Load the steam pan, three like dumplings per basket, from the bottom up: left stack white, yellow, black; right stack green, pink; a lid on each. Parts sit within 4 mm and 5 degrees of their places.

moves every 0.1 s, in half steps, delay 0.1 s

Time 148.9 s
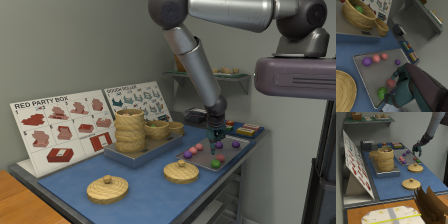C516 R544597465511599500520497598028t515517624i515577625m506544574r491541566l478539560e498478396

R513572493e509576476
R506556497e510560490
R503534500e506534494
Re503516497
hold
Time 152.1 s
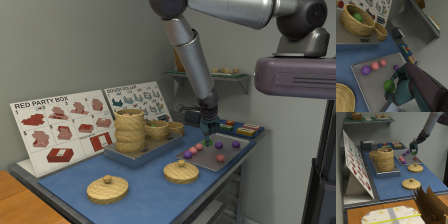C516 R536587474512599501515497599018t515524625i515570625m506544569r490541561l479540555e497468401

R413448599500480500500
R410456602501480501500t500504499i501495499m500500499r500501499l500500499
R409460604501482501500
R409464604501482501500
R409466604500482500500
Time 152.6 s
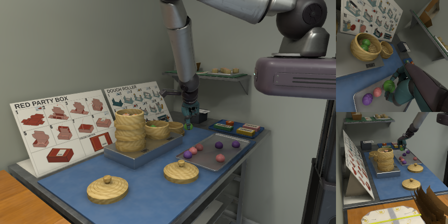C516 R517577494512599502501497600018t515524624i515569625m506544568r490541560l478540555e499457413

R409470604500480500500
R409478604501480501500
R409494604501480501500
R413516599501482501500
R427550582500484500500
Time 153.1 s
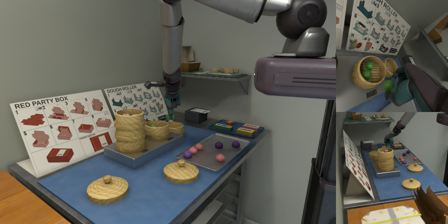C516 R496574517512599504486497599018t515524624i515569625m506544568r490541560l478540555e501456431

R446578562
R470588535501494501500
R488578516
R497562503501498501500
R501546499
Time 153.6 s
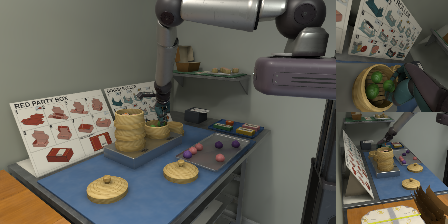C516 R489589525511599505481497598018t515524624i515569625m506544568r490541560l478540555e500472438

R501530499
hold
hold
hold
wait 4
R503498497
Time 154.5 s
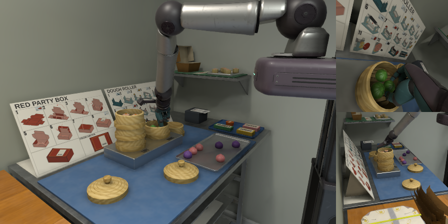C516 R489593525511599505481497598017t515524624i515569625m506544568r490541560l478540555e500476438

hold
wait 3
Rt500502500i500498500
R503496500t500499500i500500501
Rt500498500i500502500
R503490500t500496500i500504500
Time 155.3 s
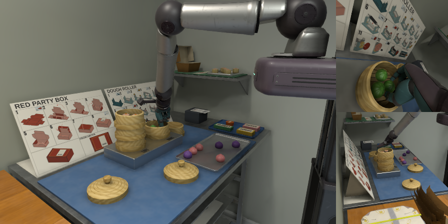C516 R489592525511599505481497598019t515523624i515570626m506544568r490541560l478540555e500476438

R503474500t500494500i500506500m500500502r500500501l500500501
R503452503m500500504r500499503l500500502
R506420511499494501500m500500505r500498503
R515402528497488503500r500499503l500500502
R531418563494474506500i500501500m500500502r500500502
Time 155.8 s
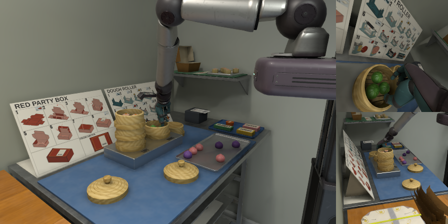C516 R489582526511599505479497598028t515517624i515576626m506544573r490540563l478540557e501464440

R544452595493464507500r500500502l500500502
R555490616492456509500m500500501r500500502
R553516623493454510500l501500501
R549540614495454511500l501499501
R543562600495456511500
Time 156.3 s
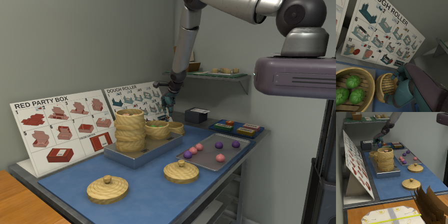C516 R497579545506600502455501589028t515517624i515577626m506544574r490540566l478540559e522453470

R535568579496464510500
R526566553497476509500
R515550528499486507500
hold
hold
